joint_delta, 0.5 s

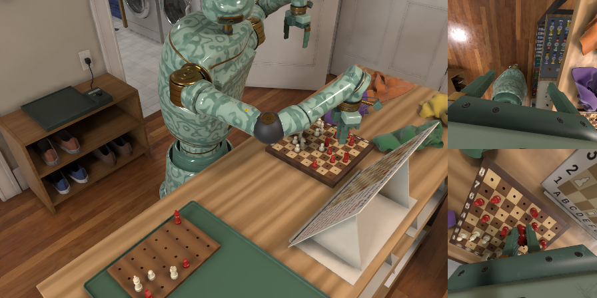R joints 103 15 -71 76 131 -135 76, 607 -73 873, -1 -1 -100, 56 -83 1, 16. L joints 126 113 -70 140 -137 162 -158, 263 428 946, 0 0 -100, 89 -46 0, 110. Torso joints 153. Base. Camera 742 -1084 1630, -38 67 -64, 88 47 -3

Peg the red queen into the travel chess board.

R501405512377438523448484 L502500498500500499501500
